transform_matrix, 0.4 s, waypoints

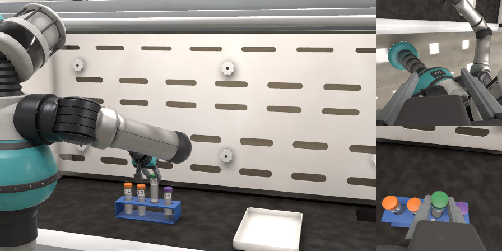R 586 -147 158, 71 0 -70, 0 -100 0, 29. L 180 113 581, 0 -52 -85, 5 -85 52, 80. Camera -904 -717 661, 94 28 -19, 28 -96 0
right matrix: 0.704 0.003 0.710 0.586 0.001 -1.000 0.003 -0.147 0.710 -0.001 -0.704 0.158; gripper: 0.029
left matrix: 0.999 0.051 0.004 0.180 0.045 -0.850 -0.524 0.113 -0.024 0.524 -0.851 0.581; gripper: 0.080

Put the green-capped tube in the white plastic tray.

right matrix: 0.704 0.003 0.710 0.586 0.002 -1.000 0.002 -0.146 0.710 0.000 -0.704 0.252; gripper: 0.001
left matrix: 0.999 0.051 0.004 0.180 0.045 -0.850 -0.524 0.113 -0.023 0.524 -0.852 0.581
